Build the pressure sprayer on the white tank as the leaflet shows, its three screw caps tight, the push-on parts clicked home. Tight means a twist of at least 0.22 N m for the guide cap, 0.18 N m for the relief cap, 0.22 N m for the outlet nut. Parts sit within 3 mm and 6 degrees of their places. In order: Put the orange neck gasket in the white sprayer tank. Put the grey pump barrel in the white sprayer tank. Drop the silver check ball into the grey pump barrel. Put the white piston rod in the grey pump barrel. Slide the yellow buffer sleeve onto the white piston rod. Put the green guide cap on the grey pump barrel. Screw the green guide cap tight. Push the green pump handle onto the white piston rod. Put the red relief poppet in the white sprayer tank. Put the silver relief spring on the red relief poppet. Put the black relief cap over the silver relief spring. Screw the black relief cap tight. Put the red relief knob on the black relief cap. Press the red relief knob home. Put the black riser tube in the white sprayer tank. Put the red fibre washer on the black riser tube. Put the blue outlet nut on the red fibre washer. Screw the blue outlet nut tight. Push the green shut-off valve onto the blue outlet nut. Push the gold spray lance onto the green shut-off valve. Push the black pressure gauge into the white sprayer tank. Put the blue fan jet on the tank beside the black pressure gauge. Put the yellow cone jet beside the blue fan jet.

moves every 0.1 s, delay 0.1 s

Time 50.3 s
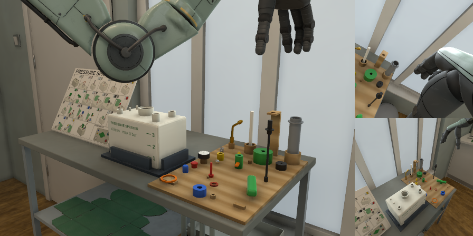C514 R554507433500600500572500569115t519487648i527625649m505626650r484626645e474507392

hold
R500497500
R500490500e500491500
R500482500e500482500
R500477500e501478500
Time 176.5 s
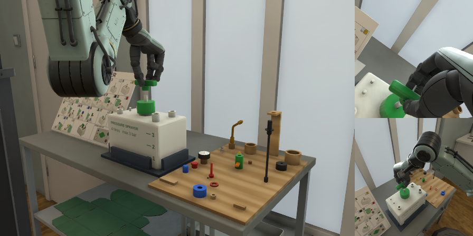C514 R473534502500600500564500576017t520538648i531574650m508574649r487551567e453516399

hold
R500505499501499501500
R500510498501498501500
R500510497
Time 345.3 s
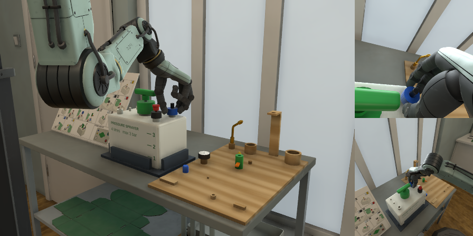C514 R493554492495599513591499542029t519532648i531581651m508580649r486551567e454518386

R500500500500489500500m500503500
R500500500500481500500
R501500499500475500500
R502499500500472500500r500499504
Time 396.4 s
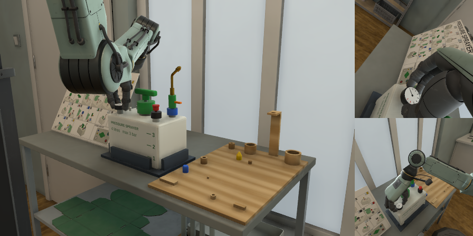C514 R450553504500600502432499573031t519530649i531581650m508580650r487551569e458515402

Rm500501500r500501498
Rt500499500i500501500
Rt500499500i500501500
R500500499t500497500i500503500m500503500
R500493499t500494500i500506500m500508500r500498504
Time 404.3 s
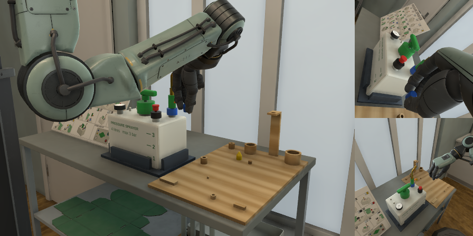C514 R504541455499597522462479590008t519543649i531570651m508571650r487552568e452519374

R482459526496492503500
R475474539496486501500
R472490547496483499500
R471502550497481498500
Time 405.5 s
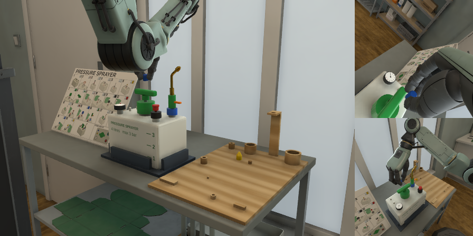C514 R471530507497600502411497546008t519543649i531570651m508571650r487552568e472504422

R491512534499489498500
R493528519500493499500
R492541505
R491539498501499500500
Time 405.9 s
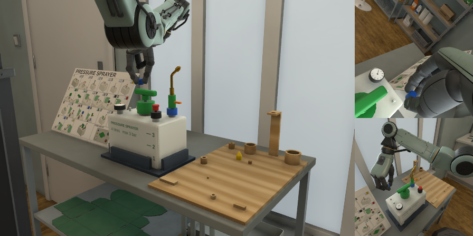C514 R466537521500600499405500530008t519543649i531570651m508571650r487552568e472495436

R490528497501498499500
R493515499
hold
hold
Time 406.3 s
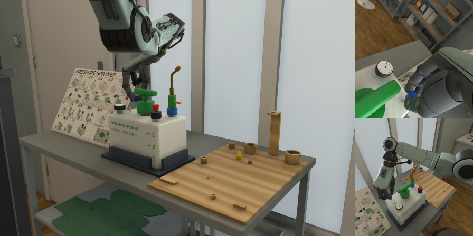C514 R463550520501600500404501528008t519543649i531570651m508571650r487552568e469497435

hold
R501506499
R502512499500500501500
R501512499
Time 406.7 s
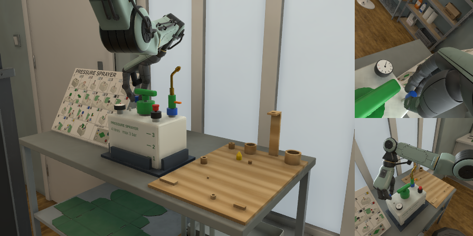C514 R463551521501600500404501528008t519543649i531570651m508571650r487552568e469497434

R501509500
R500508500
R500508500
hold
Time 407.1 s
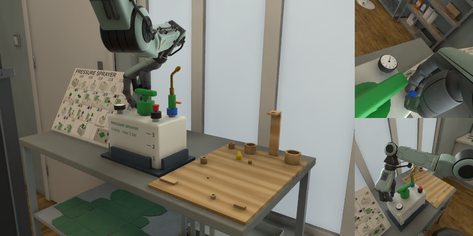C514 R463555520500600500404500528008t519543649i531570651m508571650r487552568e470497434

hold
hold
Rt501506498i499495498m500497498
Rt500502500i500498500m500499500
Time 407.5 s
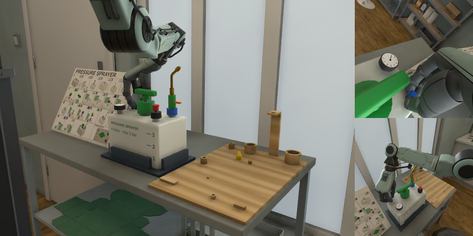C514 R463556520500600500404500528008t519543649i531570651m508571650r487552568e470497434

Rt500499500i500501500m500501500
hold
Ri500501500m500501500
Rt500499500i500501500m500501500
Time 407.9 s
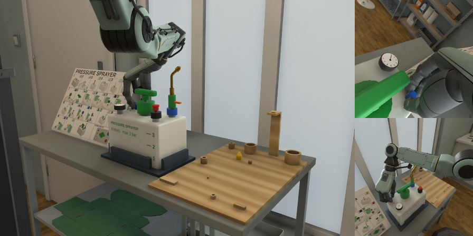C514 R463556520500600500404500528011t519542649i531572651m508572650r487552568e470497434

Rt500497500i500503500m500503500
Rt500493499i499507499m500507499r500499503
Rm500507499r500498507
R500500500t500495500m500503500r500497508
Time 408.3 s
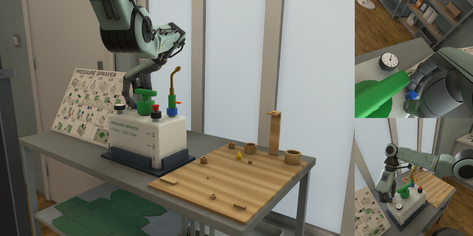C514 R463556520500600500404500528021t519537649i531576650m508577650r487551570e470497434

R500499500i500501500r500498507
R500490500r500499505
R501481499m500499500
R506480498t501501500
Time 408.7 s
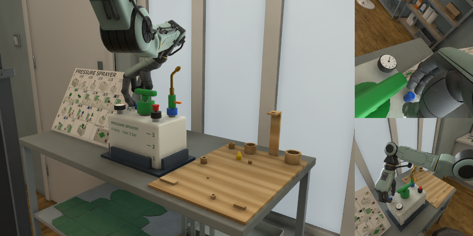C514 R463554521500600500404500528026t519534649i530579650m508579650r487548578e470497434

R510483497r500500501
R507489498
R502496499500500500500
R500500500
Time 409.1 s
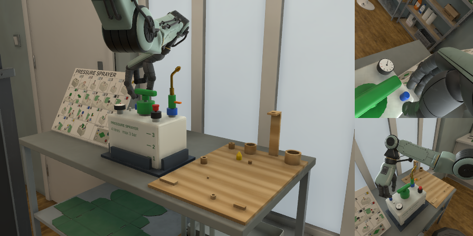C514 R466547520500600500404500528025t520534649i530579650m508578650r487548580e471497434

hold
R502500500t500498500i500501500m500501500
R512498500500503500500
R524496500499506501500t500499500
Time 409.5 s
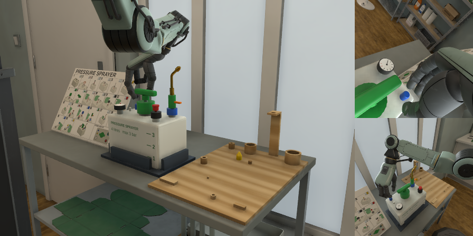C514 R467547520500600500404500529026t520534649i530579650m508579650r487548580e471497434

R539493500499510501500
R550492498499515502500
R556492495499519502500
R557493492498523502500
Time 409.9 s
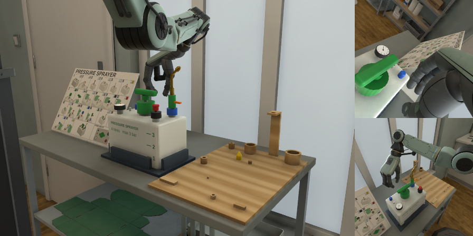C514 R485545519497600499411498546028t520533649i530580650m508579650r487548580e478495433

R554495488498526503500
R549498485498528503500
R544500482497529503500
R541503481497529503500
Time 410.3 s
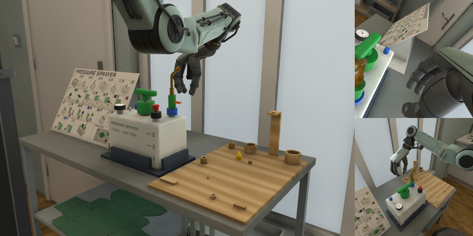C514 R510543513490599497442496581028t520533649i530579650m508579650r487548580e488498423

R541511477497528502500
R541519474498527502500
R537529472498523502500
R533537471498518502500
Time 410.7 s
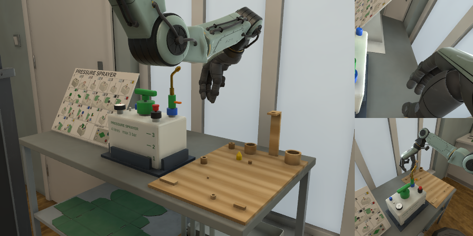C514 R526549503485599499475498597028t520533649i530580650m508579650r487548580e489503415

R528542471499513501500
R525545472499510500500
R522546473499508500500
R520543475499507500500
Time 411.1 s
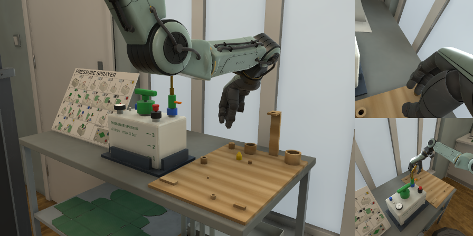C514 R538567491483598500495499600028t520533649i530580650m508579650r487548580e489506406

R516535480499506499500
R511525486500504499500
R506513492500502499500
hold
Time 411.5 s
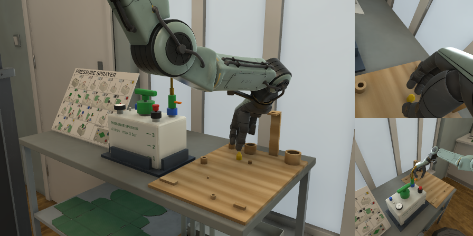C514 R545581483482598501503500600028t520533649i530579650m508579650r487548580e491506403

hold
hold
R503504509
R507510516
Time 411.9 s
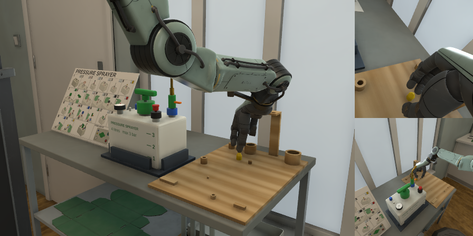C514 R545582483483599501503500600028t520533649i530579650m508579650r487548580e491506402

R507515516
R504520511
R502518505
R501512500
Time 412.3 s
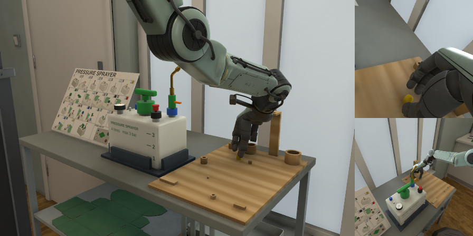C514 R547589489482598500503500600028t520533649i530580650m508579650r487548580e498500409

R500506499
hold
hold
Rt500502500i500498500m500498500
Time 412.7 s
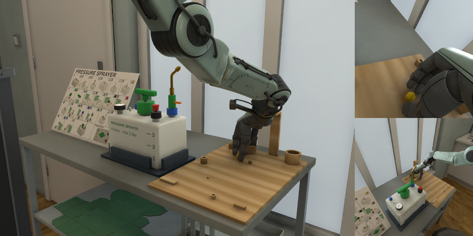C514 R548591489483599501503500600028t520533649i530579650m508579650r487548580e500498411

Rt500506500i500495500m500495500
Rm500495500
Rt500505500i500495500m500495500
Rt500505500i500495500m500495500
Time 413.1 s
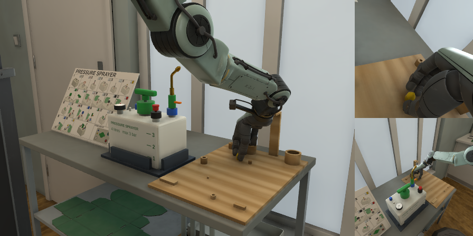C514 R548591489483599501503500600018t520538649i530575650m508574650r487548580e500499411

Rt500505500i500495500m500495500
Rt500505500i500495500m500495500
R500498500t500502499i500499499m500499499
R499491500t500506498i500497499m500498499r500500498
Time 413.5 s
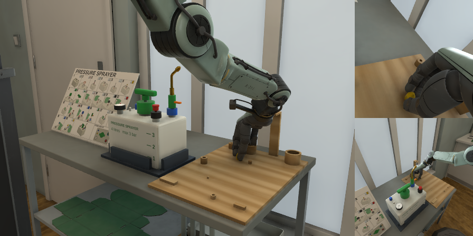C514 R548591489483599501503500600011t520541649i531571650m508570650r487548580e500499411

R498482503t501509497i499497498m500497498r500500496
R494473512500497500500
R490467522500495500500i499495499r500500496
R487461530500493501500m500496499r500500497
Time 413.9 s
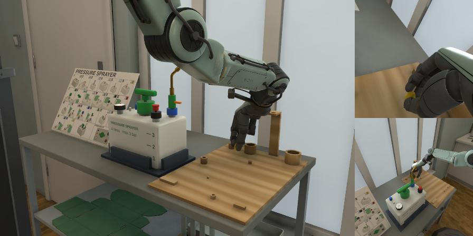C514 R546582492483599500500500600010t520542649i531571650m508570650r487548576e497501410

R485459534500492501500r500500497
R483458535500491500500r500501497
R480459534500490500500
R473461532500486501500r500501497
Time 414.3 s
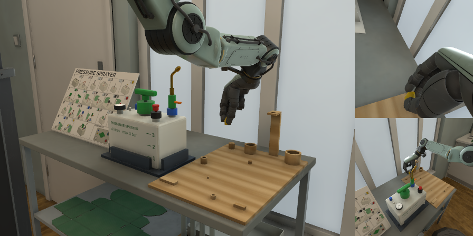C514 R539564507483599498487500599009t520542649i531571650m508570650r487549572e497497417

R466466528500482501500
R459475522500478500500r500501497
R453484516500475500500
R451492509500473501500
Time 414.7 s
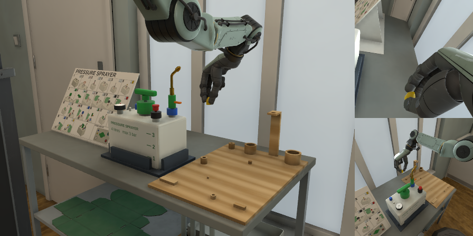C514 R523551518485599493459500591009t520542649i531571650m508570650r487550568e496491428

R451497504500473501500r500502499
R451500502500474501500
R451500502500473501500
R451500502500473501500
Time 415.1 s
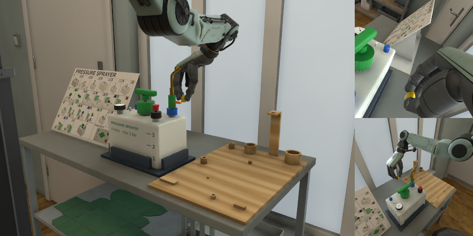C514 R498549520490599487422500563009t520542649i531571650m508570650r487552567e489487438

R450501501499474501500
R449500500499474501500
R447499497500474500500
R446500493500476500500
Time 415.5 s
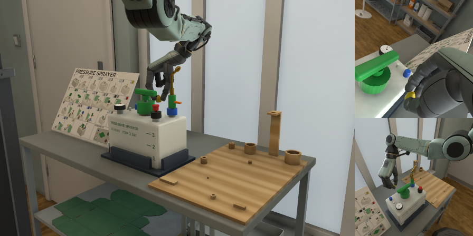C514 R479549520495598484405500532009t520542649i531571650m508570650r487552567e482483445

R448500488500479501500
R458499487500486501500
R471500489500492501500
R486500493499496501500
